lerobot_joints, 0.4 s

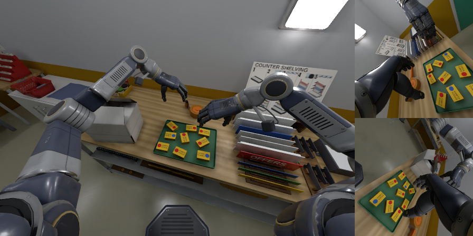R joints 62 85 -72 109 108 -72 -47, 427 -147 285, 24 1 -97, 2 100 2, 83, tips 15 -2 124, 21 95 125, 4 96 126, -12 96 122, -27 95 107. L joints 19 86 -68 53 113 -82 -65, 578 16 294, 6 -16 -99, 14 98 -15, 83, tips 15 2 125, 21 -96 125, 4 -96 125, -12 -96 121, -27 -97 106. Torso joints 654. Base. Head 0 47. Camera 114 -1 664, 67 0 -74, 0 -100 0
{"right_j1.pos": 61.7, "right_j2.pos": 85.2, "right_j3.pos": -71.8, "right_j4.pos": 108.6, "right_j5.pos": 108.1, "right_j6.pos": -72.4, "right_j7.pos": -47.0, "right_grip.pos": 86, "right_thumb_x.pos": 14.7, "right_thumb_y.pos": -2.2, "right_thumb_z.pos": 124.4, "right_index_x.pos": 21.2, "right_index_y.pos": 95.5, "right_index_z.pos": 125.0, "right_middle_x.pos": 3.7, "right_middle_y.pos": 95.8, "right_middle_z.pos": 125.6, "right_ring_x.pos": -12.4, "right_ring_y.pos": 96.3, "right_ring_z.pos": 121.7, "right_little_x.pos": -27.2, "right_little_y.pos": 94.6, "right_little_z.pos": 107.1, "left_j1.pos": 18.9, "left_j2.pos": 86.5, "left_j3.pos": -67.6, "left_j4.pos": 53.3, "left_j5.pos": 112.7, "left_j6.pos": -81.6, "left_j7.pos": -65.2, "left_grip.pos": 86, "left_thumb_x.pos": 14.8, "left_thumb_y.pos": 2.2, "left_thumb_z.pos": 124.8, "left_index_x.pos": 20.8, "left_index_y.pos": -95.6, "left_index_z.pos": 125.3, "left_middle_x.pos": 4.0, "left_middle_y.pos": -95.6, "left_middle_z.pos": 125.3, "left_ring_x.pos": -12.4, "left_ring_y.pos": -96.4, "left_ring_z.pos": 121.5, "left_little_x.pos": -27.4, "left_little_y.pos": -96.9, "left_little_z.pos": 106.0, "t1.pos": 653.6, "forward.pos": 0.0, "left.pos": 0.0, "turn_left.pos": 0.0, "pan.pos": 0.0, "tilt.pos": 47.5}

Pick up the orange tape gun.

{"right_j1.pos": 61.2, "right_j2.pos": 79.8, "right_j3.pos": -78.1, "right_j4.pos": 100.3, "right_j5.pos": 100.0, "right_j6.pos": -63.7, "right_j7.pos": -39.6, "right_grip.pos": 60, "right_thumb_x.pos": 14.7, "right_thumb_y.pos": 9.8, "right_thumb_z.pos": 124.4, "right_index_x.pos": 21.2, "right_index_y.pos": 81.5, "right_index_z.pos": 126.0, "right_middle_x.pos": 3.7, "right_middle_y.pos": 83.8, "right_middle_z.pos": 125.6, "right_ring_x.pos": -12.4, "right_ring_y.pos": 83.3, "right_ring_z.pos": 121.7, "right_little_x.pos": -27.2, "right_little_y.pos": 81.6, "right_little_z.pos": 109.1, "left_j1.pos": 18.9, "left_j2.pos": 86.3, "left_j3.pos": -67.6, "left_j4.pos": 53.3, "left_j5.pos": 112.6, "left_j6.pos": -81.6, "left_j7.pos": -65.3, "left_grip.pos": 87, "left_thumb_x.pos": 14.9, "left_thumb_y.pos": 2.4, "left_thumb_z.pos": 124.7, "left_index_x.pos": 20.8, "left_index_y.pos": -96.0, "left_index_z.pos": 125.3, "left_middle_x.pos": 4.1, "left_middle_y.pos": -95.8, "left_middle_z.pos": 125.3, "left_ring_x.pos": -12.2, "left_ring_y.pos": -96.0, "left_ring_z.pos": 121.2, "left_little_x.pos": -27.3, "left_little_y.pos": -96.6, "left_little_z.pos": 106.7, "t1.pos": 655.0, "forward.pos": 0.0, "left.pos": 0.0, "turn_left.pos": 0.0, "pan.pos": 0.1, "tilt.pos": 47.5}
